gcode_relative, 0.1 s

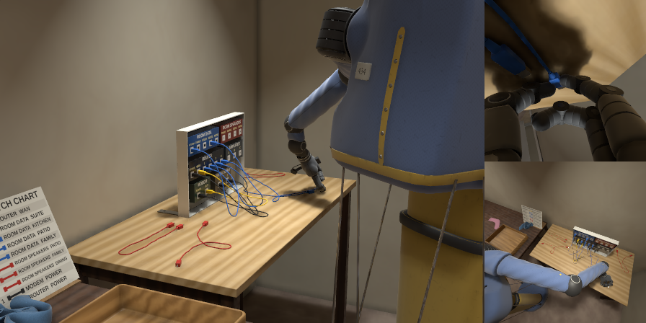R -445 -1045 846, -62 -17 -77, -33 -83 45, 0, tips 0 -27 168, 15 0 171, -15 -25 119. Base. Camera 1081 1088 1573, -45 -86 -23, -88 47 0

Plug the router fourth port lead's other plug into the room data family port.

G4 P0
